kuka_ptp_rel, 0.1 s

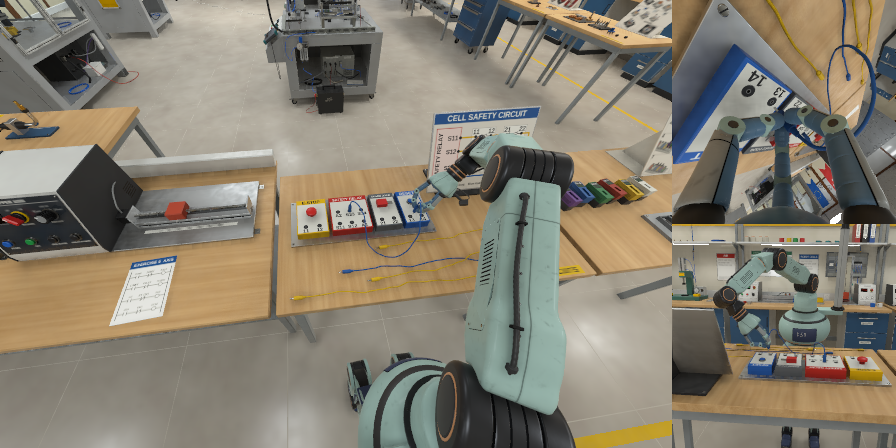R joints 29 58 58 31 88 -143, 518 -167 94, -16 62 -77, -18 75 64, 5, tips 0 -8 143, 12 2 144, -11 4 144. Torso joints 275. Base. Camera 45 199 715, 58 -8 -81, -14 -99 0

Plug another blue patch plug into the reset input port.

PTP_REL {A1 0.07, A2 0.29, A3 -0.27, A4 -0.01, A5 0.02, A6 -0.07}
GRIP(0.0)
